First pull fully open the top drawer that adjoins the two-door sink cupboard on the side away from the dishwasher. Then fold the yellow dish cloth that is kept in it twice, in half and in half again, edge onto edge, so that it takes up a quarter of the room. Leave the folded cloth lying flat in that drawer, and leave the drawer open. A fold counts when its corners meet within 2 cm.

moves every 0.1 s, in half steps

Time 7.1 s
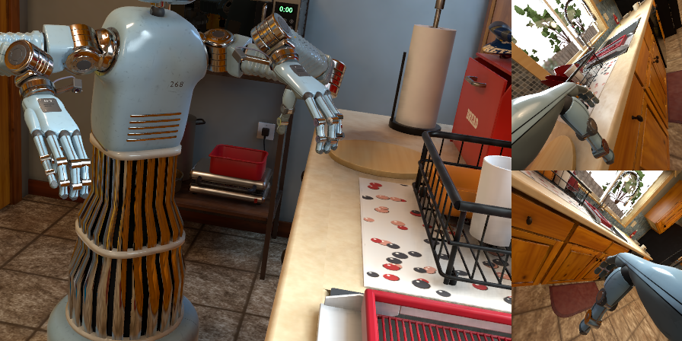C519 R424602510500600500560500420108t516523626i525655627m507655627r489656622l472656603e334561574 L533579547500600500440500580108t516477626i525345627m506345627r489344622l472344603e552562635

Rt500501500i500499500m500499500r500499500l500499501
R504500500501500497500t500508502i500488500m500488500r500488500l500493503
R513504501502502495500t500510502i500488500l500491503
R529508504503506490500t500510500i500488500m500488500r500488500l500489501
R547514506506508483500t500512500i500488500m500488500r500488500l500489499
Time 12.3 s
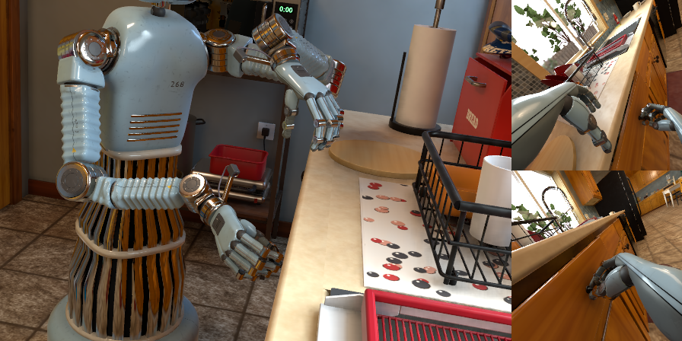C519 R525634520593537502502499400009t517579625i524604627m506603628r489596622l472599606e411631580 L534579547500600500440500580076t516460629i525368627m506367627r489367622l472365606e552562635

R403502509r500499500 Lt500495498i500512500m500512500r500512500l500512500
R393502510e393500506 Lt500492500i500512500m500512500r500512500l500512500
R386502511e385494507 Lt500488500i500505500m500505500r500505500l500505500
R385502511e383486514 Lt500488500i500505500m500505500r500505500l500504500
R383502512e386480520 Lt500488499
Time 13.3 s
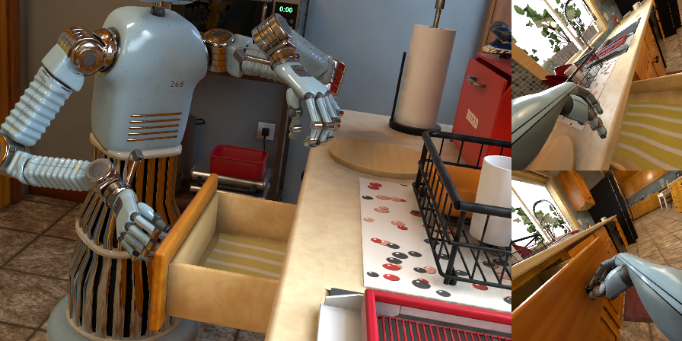C519 R471634528593537502503499400009t517578626i524603627m506603628r489596623l472599606e359623595 L534579547500600500440500580034t516437627i525388627m506385627r489383622l472381606e552562635

R383502512e406440552 Lm500499500
R385502511t501518492m500491496r500500499e415438558 Li500496500
R386502511e425436562
R389502512e436436563
R399502510r500498500
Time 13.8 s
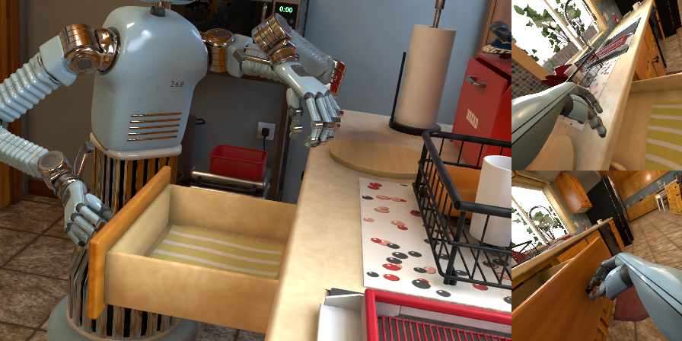C519 R443634532593537502503499400009t517578626i524603627m507603627r489596622l472599606e340609612 L534579547500600500440500580035t516436627i525384627m506385627r489383622l472381606e552562635

R414502509
R430502507
R444502504r500501500
R458502503
R470502501
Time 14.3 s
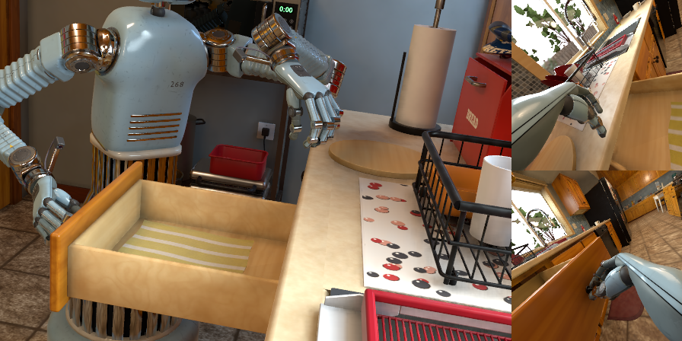C519 R428634534593537502503499400009t517578626i524603627m507603627r489596622l472599606e334602623 L534579547500600500440500580035t516436627i525384627m506385627r489383622l472381606e552562635

R480502499r500498500
Rt501519491m499492497r500498499
hold
Rr501500500
hold
hold
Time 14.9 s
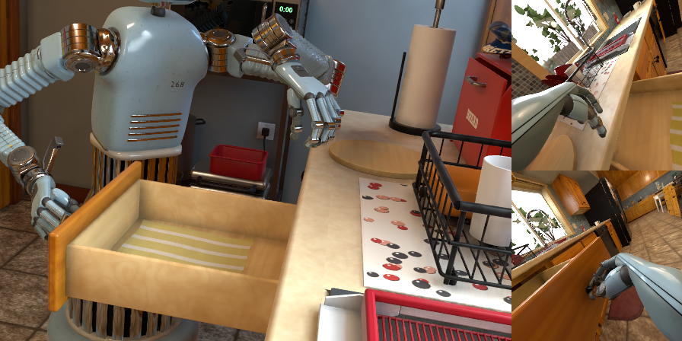C519 R428634534593537502503499400009t517578626i524604627m506603628r489596622l472599606e334602623 L534579547500600500440500580035t516436627i525384627m506385627r489383622l472381606e552562635

Rr500498499 L493498498
L490496497
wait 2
L496498501
hold
R485502499t501513495i499489498m500494498r500499500
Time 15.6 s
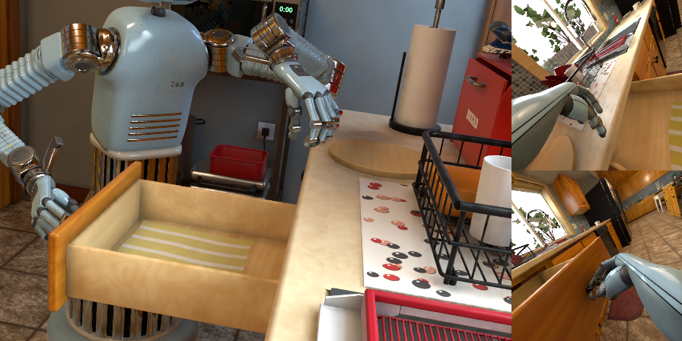C519 R428634534593537502503499400009t517578626i524604627m506603628r489596622l472599606e334602623 L533579546500600500440500580035t516436627i525384627m506385627r489383622l472381606e551561635

R494500500t500503499i500497500m500499500
R500500500t500498500i500501500m500501500r500502500l500502500
R502498499t500496500i499504500m500504500r500504500l500504500
Rt500496502i500507500m500507500r500510500l500509500
Rt500488500i500512500m500511499r500519500l501513500
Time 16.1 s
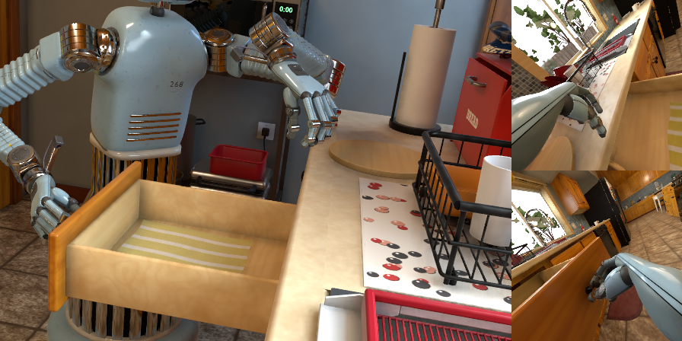C519 R427634534593537502502500400020t517573627i524609627m507609628r489603622l472606606e334602623 L532579546500600500440500580035t516436627i525384627m506385627r489383622l472381606e551561634

Rt500492500i500507500m500508499r500514500l500513500
R504500500t500496499i500503500m500503499l500509500 L503500503
Rt499493501
Rt499494501
Rt499495499
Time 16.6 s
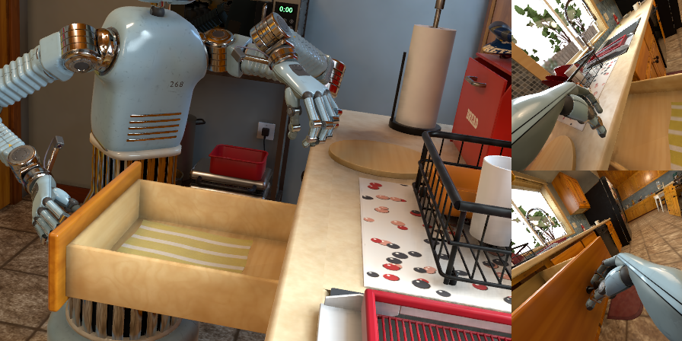C519 R428634534593537503503500400038t516560629i525615627m507615627r489615622l473618606e334601622 L533579547500600500440500580035t516436627i525384627m506385627r489383622l472381606e552561635

Rt500503498
hold
Ri501499500
hold
hold
R494498502
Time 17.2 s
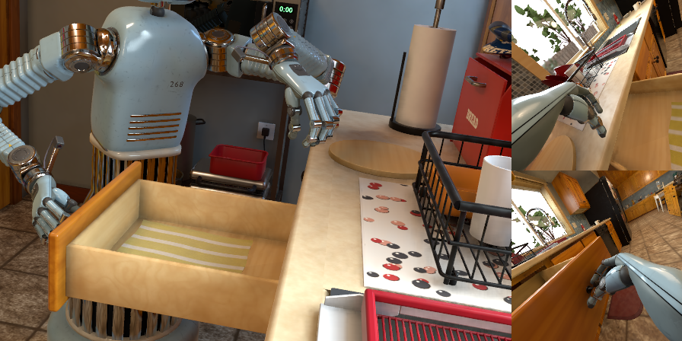C519 R428634534593537503503500400035t516563627i525614627m507615627r489615622l473618606e334601622 L533579547500600500440500580035t516436627i525384627m506385627r489383622l472381606e552561635

R485494501
R480492499
Ri499500500
hold
L501500502
hold
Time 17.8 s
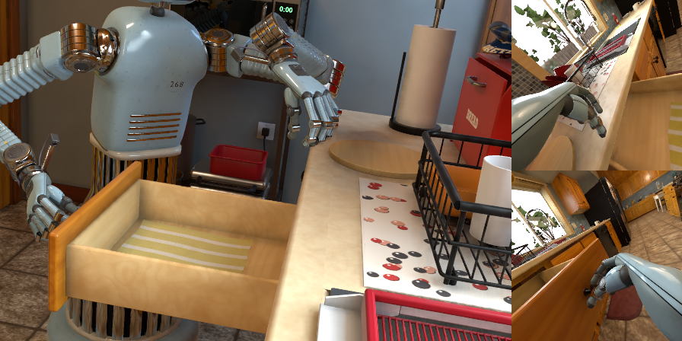C519 R426633534593537503503500400035t516563627i525614627m507615627r489615622l473618606e333599623 L533579546500600500440500580035t516436627i525384627m506385627r489383622l472381606e551562635

R498496501 L500496500
R498484501e503496507 L498482501e490510491
R500468500e505488513 L499464503e480516486
R501458502e506480511 L501456502e474508488
R501462502e506478511 L500462500e473504491
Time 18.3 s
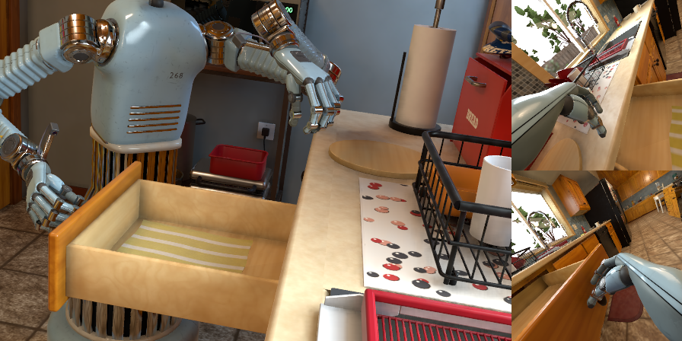C519 R425626534593537503503500400034t516563627i525614627m507615627r489615622l473618606e333597625 L533571547500600500440500580035t516436627i525384627m506385627r489383622l472381606e548563632

R500476500e506486511 L500478500e475512490
Re507498506 L502496499e479524489
Le488522492
hold
hold
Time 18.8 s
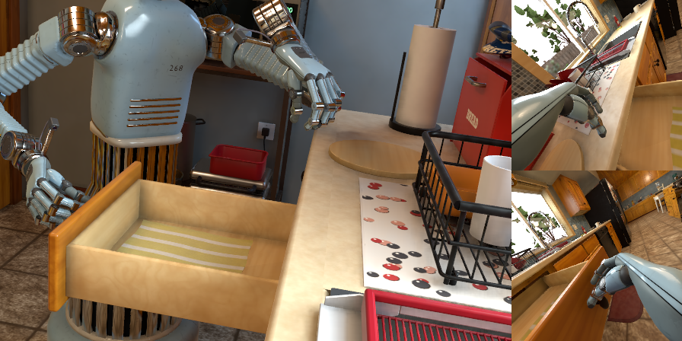C519 R425624534593537503503500400034t516563627i525614627m507615627r489615622l473618606e334595626 L533570546500600500440500580035t516436627i525384627m506385627r489383622l472381606e543567630

hold
R499490498t500499500i500502500m500501500r500502500l500502500 L500504500
R499478496 L500510500
R495460493 L500518500
R494442489 L500526500
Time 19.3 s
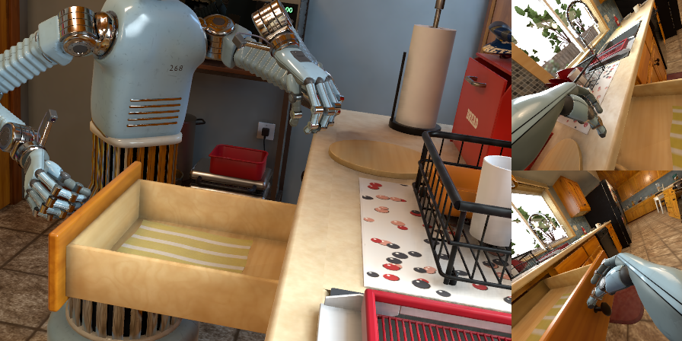C519 R425618532593537503503500400036t516563627i525616627m507615627r489616622l473619606e333593625 L533573546500600500440500580035t516436627i525384627m506385627r489383622l472381606e543568631

R497424482 L497538499500502500500
R503414475499500503500 L495542498500504500500
R528428462500500511500 L483534489500514500500
R556452449499500520500 L469520480498526501500
R568476449499500526500e534526380 L462516472500532500500
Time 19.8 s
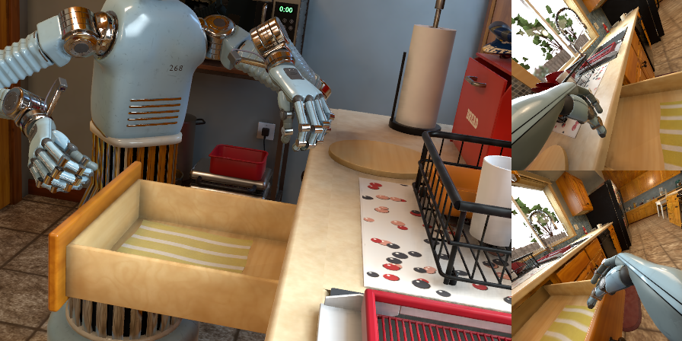C519 R432601522588547503503500400037t516563627i525616627m507615627r489616622l473619606e331590609 L528581543500600500451500587035t516436627i525384627m506385627r489383622l472381606e543574633

R568492459499502530500e540516380 L460516472500534500500
R558502483497502533500 L460524474498530501500
R548506501498500535500 L464532477498526501500
R540510510498500535500 L467538480500524500500
R537514514498500535500 L467540480500522500500
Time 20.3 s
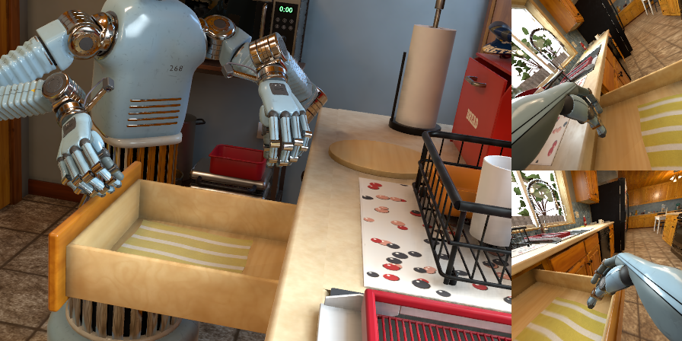C519 R445604520569572502502500400037t516563627i525616627m507615627r489616622l473619606e342592582 L518589536501600500476500597035t516436627i525384627m506385627r489383622l472381606e541578633

R536514516499500537500 L467540480498522501500
R538514516499502537500 L467540480498522501500
R537514514501500536500 L467540480498522501500
R538516516501500536500 L467542480498522501500
R537524518500500534500 L470550482500520500500
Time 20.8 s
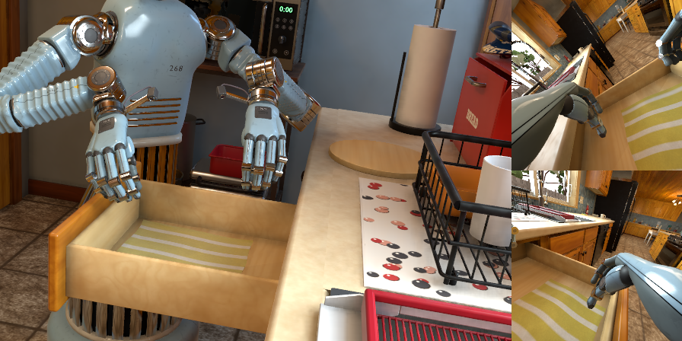C519 R454609524541591500501500400037t516563627i525616627m507615627r489616622l473619606e361593562 L509601531500600499497501600035t516436627i525384627m506385627r489383622l472381606e538584632

R536534523498500535500 L474558482500520500500
R531550527500500534500 L480574486498518501500
R527566532501500532500e568522487 L490590491498514501500
R522576535500500528500e552526502 L499598496500512500500
R515578535500500522500e541530512 L504596499500508500500
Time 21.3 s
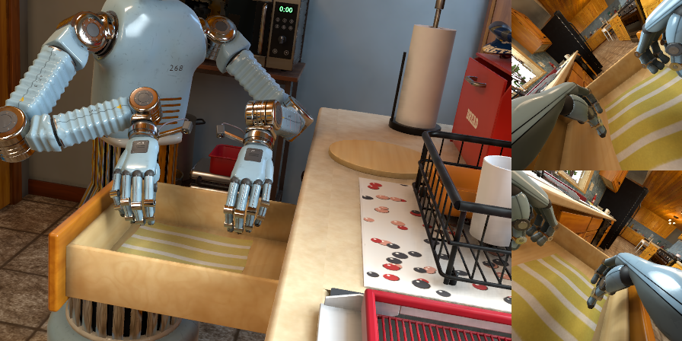C519 R461626532514599499500499400037t516563627i525616627m507615627r489616622l473619606e381599556 L505624528500600500511500599035t516436627i525384627m506385627r489383622l472381606e534592635

R512570532500500517500e529530515 L504584500498506501500
R508558527501500515500e522524513 L504568500498504501500
R506538517502500510500 L504546500500502500500
R504524509 L503528501500502500500
R502510506501500502500 L500512500
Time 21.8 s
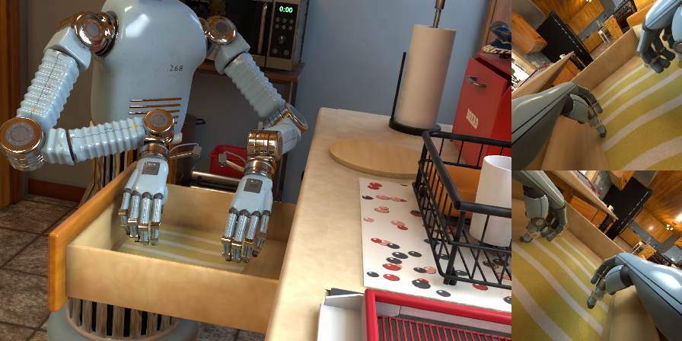C519 R462638537504600500500500400037t516563627i525616627m507615627r489616622l473619606e387604560 L506638527500600499515501599035t516436627i525384627m506385627r489383622l472381606e531597638

R499502503
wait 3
L501500502
hold
L505500502
L505500502
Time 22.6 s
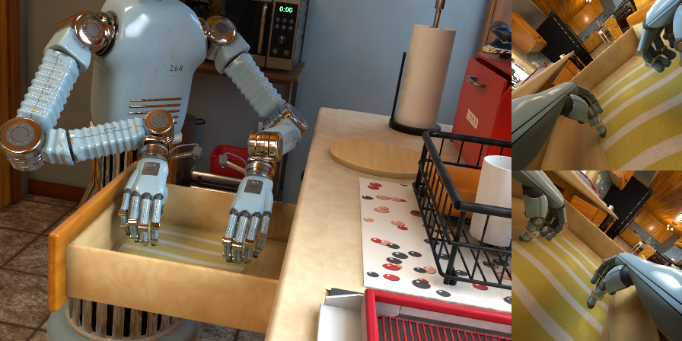C519 R462638537504600500500500400037t516563627i525616627m507615627r489616622l473619606e387604560 L507638528500600499515501599035t516436627i525384627m506385627r489383622l472381606e531597638

hold
hold
L496508500
L492516497
L494518496
L499516498
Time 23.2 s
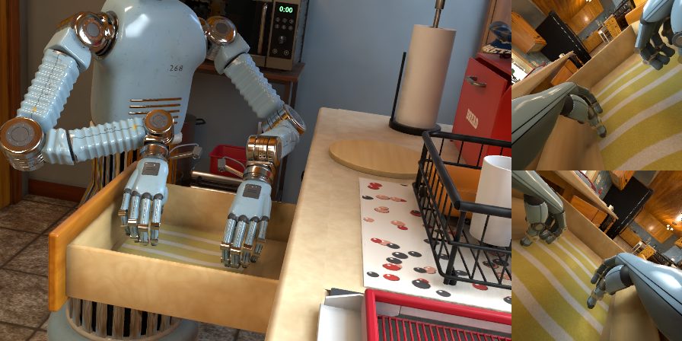C519 R462638537503600500500500400037t516563627i525616627m507615627r489616622l473619606e387604560 L506641527500600499515501599035t516436627i525384627m506385627r489383622l472381606e530598638

L500512500
hold
hold
Lt500502500
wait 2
Lt500502500
L500502500
L504502500i500500501
L510502498t500502500
